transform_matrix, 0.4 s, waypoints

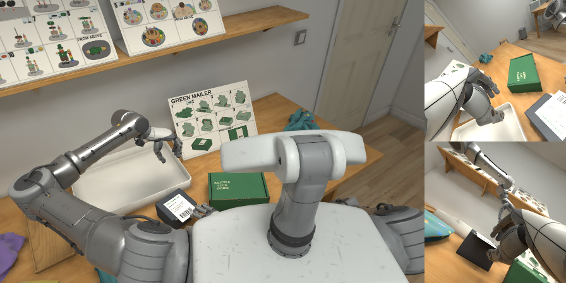R 440 155 907, 63 51 -58, 45 36 81, 28, tips 15 29 135, 25 73 135, 7 73 135, -11 73 131. L 648 247 1033, -3 -11 -99, -48 88 -8, 40, tips 14 -23 134, 25 -79 135, 7 -78 135, -11 -79 131. Base. Camera -211 137 1780, 78 -5 -62, -7 -100 -2
right matrix: -0.628 0.451 0.634 0.440 0.778 0.364 0.512 0.155 0.000 0.815 -0.580 0.907; gripper: 0.028; thumb: 0.015 0.029 0.135; index: 0.025 0.073 0.135; middle: 0.007 0.073 0.135; ring: -0.011 0.073 0.131
left matrix: -0.879 -0.476 -0.032 0.648 -0.470 0.875 -0.114 0.247 0.082 -0.085 -0.993 1.033; gripper: 0.040; thumb: 0.014 -0.023 0.134; index: 0.025 -0.079 0.135; middle: 0.007 -0.078 0.135; ring: -0.011 -0.079 0.131
base: 0.000 0.000 0.000

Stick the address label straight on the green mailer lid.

right matrix: -0.628 0.438 0.643 0.477 0.778 0.351 0.521 0.190 0.002 0.828 -0.561 0.898; ring: -0.011 0.074 0.131
left matrix: -0.879 -0.476 -0.033 0.649 -0.470 0.875 -0.114 0.247 0.083 -0.085 -0.993 1.033; index: 0.025 -0.080 0.135
